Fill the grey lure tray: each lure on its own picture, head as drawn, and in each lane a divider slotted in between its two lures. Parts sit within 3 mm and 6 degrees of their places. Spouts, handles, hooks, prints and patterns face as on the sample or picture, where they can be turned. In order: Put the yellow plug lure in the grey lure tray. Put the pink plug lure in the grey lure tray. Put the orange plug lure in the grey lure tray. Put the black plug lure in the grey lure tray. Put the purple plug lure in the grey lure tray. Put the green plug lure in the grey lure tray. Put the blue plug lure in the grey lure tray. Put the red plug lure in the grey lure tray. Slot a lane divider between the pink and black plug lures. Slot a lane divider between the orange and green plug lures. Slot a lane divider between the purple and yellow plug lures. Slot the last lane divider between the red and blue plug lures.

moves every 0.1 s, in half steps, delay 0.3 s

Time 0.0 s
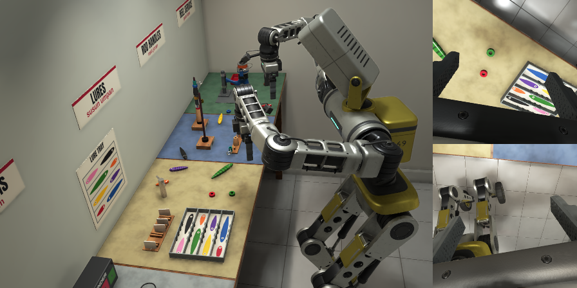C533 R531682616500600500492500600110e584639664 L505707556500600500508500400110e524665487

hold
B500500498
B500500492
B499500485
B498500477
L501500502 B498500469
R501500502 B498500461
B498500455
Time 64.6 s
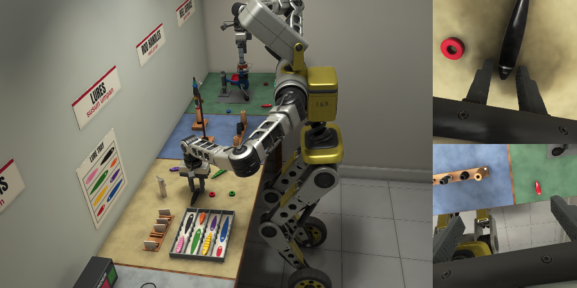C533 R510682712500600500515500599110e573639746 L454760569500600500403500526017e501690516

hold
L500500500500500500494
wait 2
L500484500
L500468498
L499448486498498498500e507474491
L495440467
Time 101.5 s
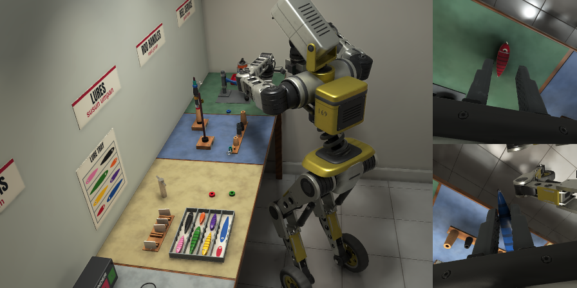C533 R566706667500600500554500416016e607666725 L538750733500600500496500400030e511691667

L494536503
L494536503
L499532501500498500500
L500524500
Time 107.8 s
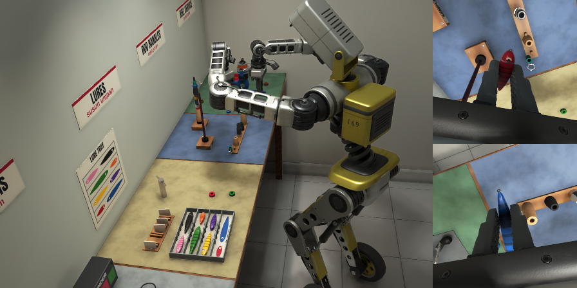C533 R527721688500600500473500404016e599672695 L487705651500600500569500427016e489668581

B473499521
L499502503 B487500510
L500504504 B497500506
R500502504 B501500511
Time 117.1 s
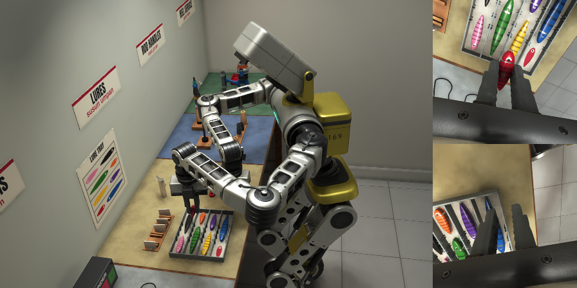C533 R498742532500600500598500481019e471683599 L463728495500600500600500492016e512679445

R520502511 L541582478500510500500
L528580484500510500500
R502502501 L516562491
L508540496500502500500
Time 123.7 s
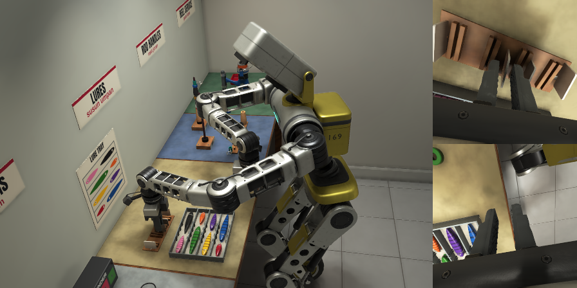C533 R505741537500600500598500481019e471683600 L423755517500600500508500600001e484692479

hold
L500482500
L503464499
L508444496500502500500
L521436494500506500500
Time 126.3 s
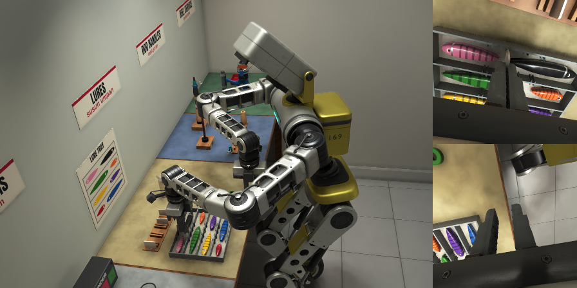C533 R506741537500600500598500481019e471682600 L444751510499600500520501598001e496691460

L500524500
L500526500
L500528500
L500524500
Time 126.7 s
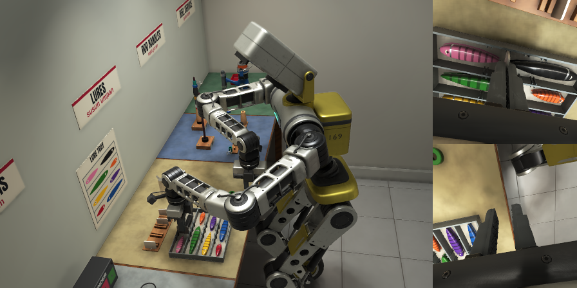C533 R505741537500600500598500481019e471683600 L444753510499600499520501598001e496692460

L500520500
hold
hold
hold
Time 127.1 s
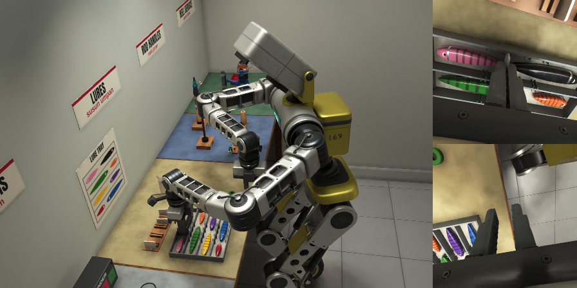C533 R505741537500600500598500481019e471683600 L444755510499600499520501598001e496692460

L500520500503500499500
L500524500
L500524500501500498500
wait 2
L500514500
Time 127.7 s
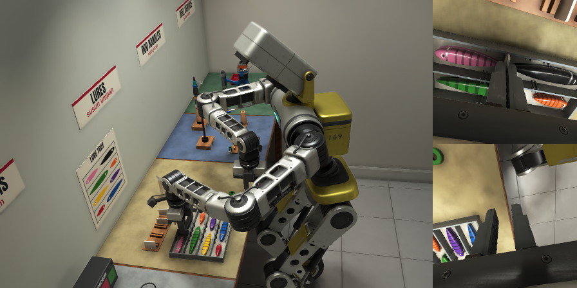C533 R505741537500600500598500481019e471682600 L444755510500600500520500598001e496693460

L500508500501500498512
L500506500
hold
hold
L500496500
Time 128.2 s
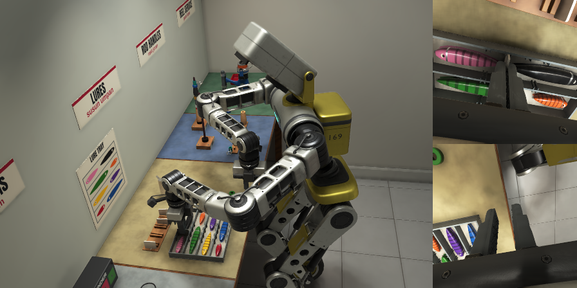C533 R505741536500600500598500481019e471683600 L444756510500600500520500598013e496693461

L500484500
L500470500
L500464500
L500466500
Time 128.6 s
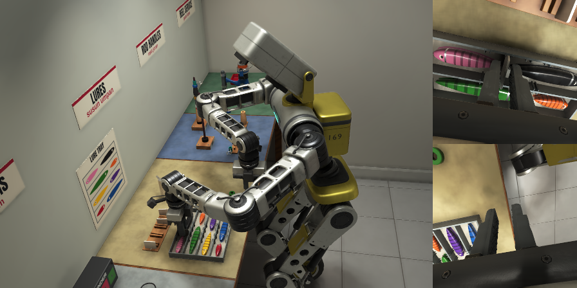C533 R505741536500600500598500481019e471682600 L444755510501600500520500598013e496693460

L492472504
L480478515500502500503
L454484535500504500500
L430490552500504500500
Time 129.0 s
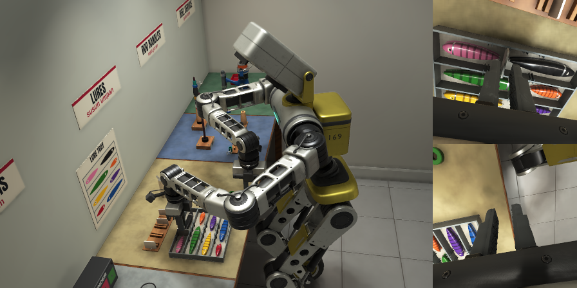C533 R505741536500600500598500481019e471682600 L444748510501600500520500598013e496690460

L421502558500504500500
L428510552500504500500
L453514533
L478514514
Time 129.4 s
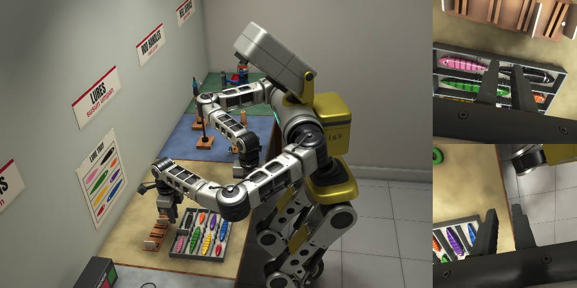C533 R505741536500600500598500481019e471682600 L433745518501600501522499598016e486689474

hold
hold
hold
hold
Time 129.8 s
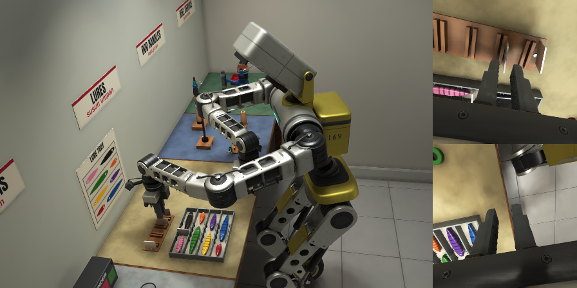C533 R505741536500600500598500481019e471682600 L424748524501600500523499597016e482690482

hold
L500502500
hold
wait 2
L502502501499496502500
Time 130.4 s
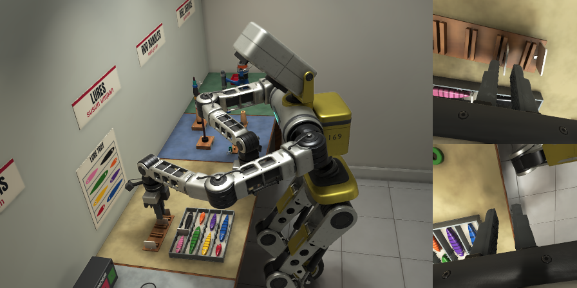C533 R505741536500600500598500481019e471682600 L424748524501600500523499597016e482690481

L502506501499492504500
L502508501499490502500
L502512501500490500500
L499520502500492500500
L499526502
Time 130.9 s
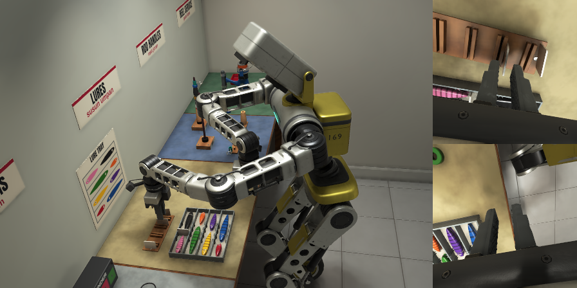C533 R505741536500600500598500481019e471683600 L425749524500600500519500598016e483690481

L500524500
L501518498
L500510500
hold
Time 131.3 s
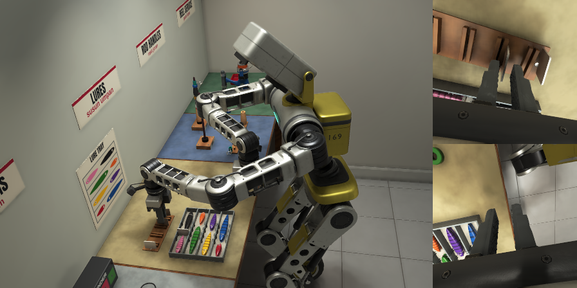C533 R505741536500600500598500481019e471682600 L425754524500600500515500599016e483693481

hold
L500500500500500500484
hold
hold
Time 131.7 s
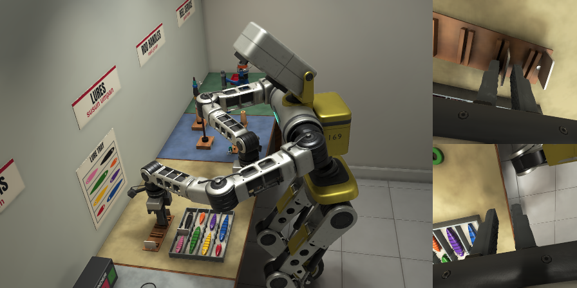C533 R505741536500600500598500481019e471682600 L425755524500600500515500599016e483693482

hold
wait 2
L500486500
L502466501
L507446498
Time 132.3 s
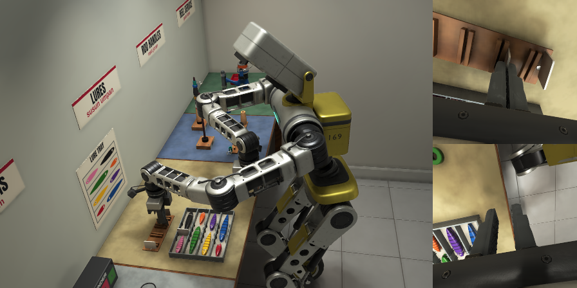C533 R505741536500600500598500481019e471683600 L425755524500600500515500599001e483693482

L520436496501500498500
L551446492501502498500
L582466487500504500500
L602488484
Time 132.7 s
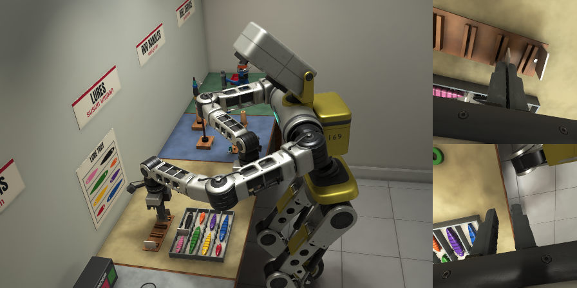C533 R505741536500600500598500481019e471683600 L426747524499600500515500599001e483689479

L607502483500504500500e546498433
L597522486e541502446
L578536488501502498500e534510461
R500500500 L547538492e522518478
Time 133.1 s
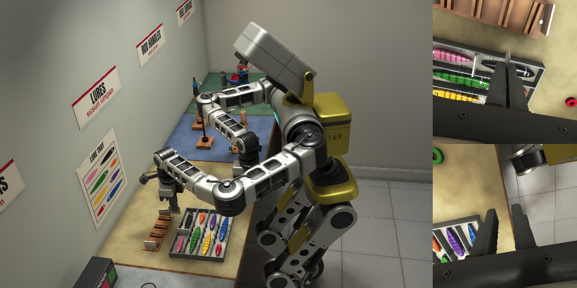C533 R505741536500600500598500481019e471682600 L444741521499600500518500598001e492687464

L520528496501502498500
L506516500
hold
hold
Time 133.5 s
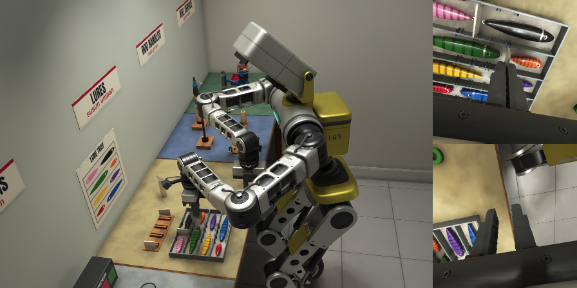C533 R505741536500600500598500481019e471682600 L458748519500600500520500598001e497690458

hold
L500502500
L500506500498500499500
L500510500
L500512500
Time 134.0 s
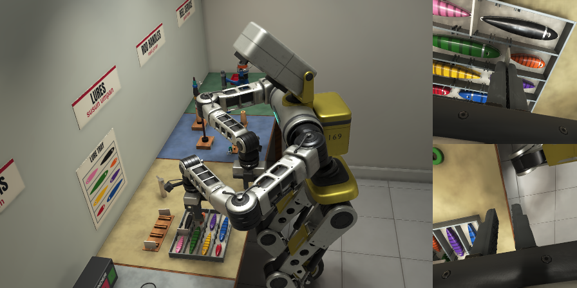C533 R505741536500600500598500481019e471682600 L458748519500600500520500598001e497690458

L501512498
L500512500
L500512500
L500516500
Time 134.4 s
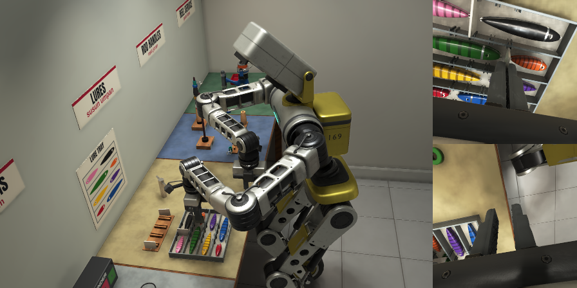C533 R505741536500600500598500481019e471682600 L458751519500600500520500598001e497691459

L501516498
L501518498
L501522498
L501524498
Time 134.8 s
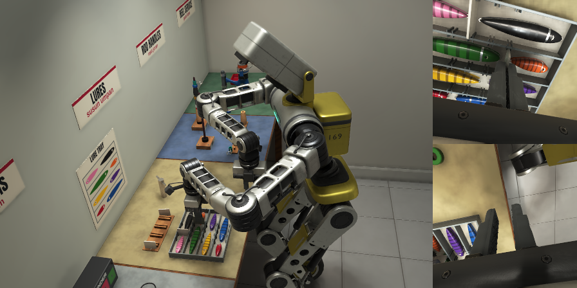C533 R505741537500600500598500481019e471682600 L458752519500600500520500598001e497692459

L501524498
L501524498
L501526498
L501524498
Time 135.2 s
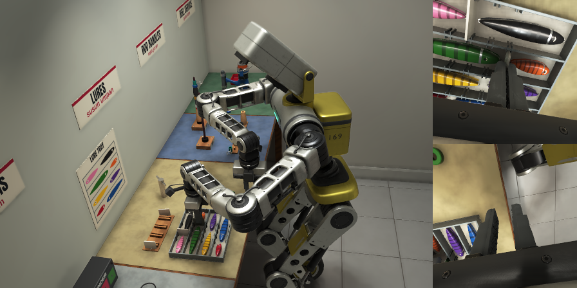C533 R505741537500600500598500481019e471682600 L458754519500600500520500598001e497693459

L501520498
hold
hold
L501512498
L501506498501500498512
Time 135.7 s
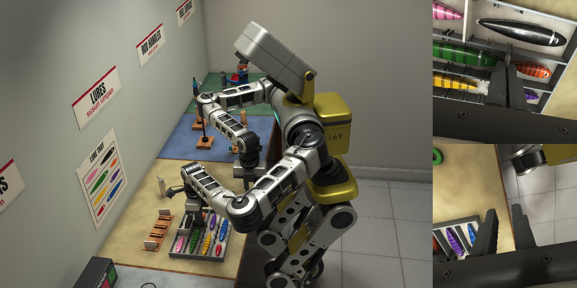C533 R506741537500600500598500481019e471682600 L458755519500600500520500598001e497693459

hold
L500504500
hold
R499500502 L500496500
R499500510 L500484500
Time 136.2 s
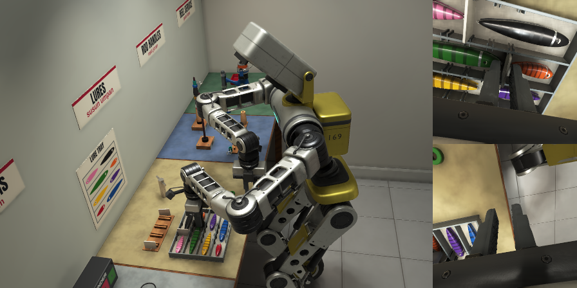C533 R505741536500600500598500481019e471683600 L458756519500600500520500598013e497694459

R499500523 L500470500
R499500542 L500464500
R496502556 L500468500
R496502549 L490474505501498498500
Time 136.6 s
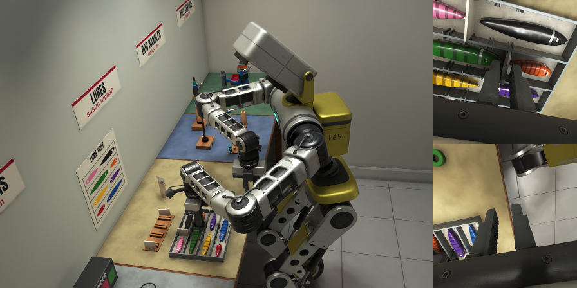C533 R505741539500600500598500481019e470682602 L458752519500600500520500598013e497692459

R497500533 L475480513501496498503
L446486528500492500500
R499500504500500500500 L420488545500488500500
L404494552498488499500
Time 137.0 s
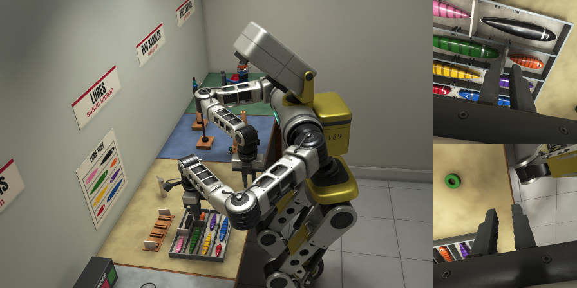C533 R505741548500600500598500481019e469682611 L455747520501600500518500598016e496690460

L403500552498488499500
L408508547499488502500
L418514542501488503500
L446514528
